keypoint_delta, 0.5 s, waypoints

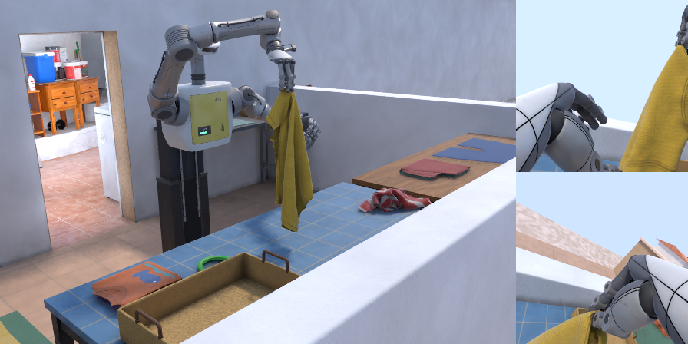R 103 218 1790, 7 97 -25, 27 -26 -93, 0, tips 17 41 135, 26 54 136, 9 55 137, -11 51 132. L 163 437 1988, -27 46 -85, -77 43 47, 59, tips 12 -13 134, 25 -88 135, 7 -89 135, -11 -89 132. Base. Camera 810, -1 28 96, 100 3 0

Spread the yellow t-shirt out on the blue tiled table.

R508500496497500500493500499t505540479i493477488m496485492 L478516486496468478528499499t500500500i500500500m500500500r500500500 B500500500
